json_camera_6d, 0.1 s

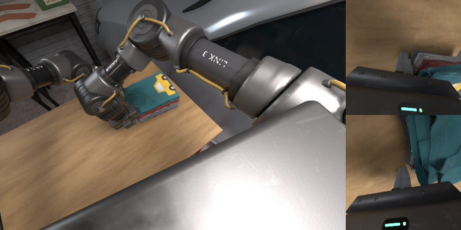R -176 33 691, 12 28 95, 85 -53 4, 0. L -247 -77 756, 28 30 91, 82 -57 -6, 0. Base. Head -25 60. Camera 633, 0 -50 -87
{"right": {"position": [-0.176, 0.033, 0.691], "rotation": [-0.514, -0.802, 0.305, 0.848, -0.527, 0.045], "gripper": 0.000}, "left": {"position": [-0.247, -0.077, 0.756], "rotation": [-0.504, -0.763, 0.405, 0.817, -0.573, -0.064], "gripper": 0.000}, "base": [0.000, 0.000, 0.000], "head": [-0.438, 1.047]}

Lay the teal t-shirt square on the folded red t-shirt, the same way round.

{"right": {"position": [-0.173, 0.031, 0.692], "rotation": [-0.522, -0.798, 0.303, 0.844, -0.534, 0.049], "gripper": 0.000}, "left": {"position": [-0.247, -0.077, 0.756], "rotation": [-0.511, -0.759, 0.403, 0.813, -0.580, -0.061], "gripper": 0.000}, "base": [0.000, 0.000, 0.000], "head": [-0.437, 1.046]}
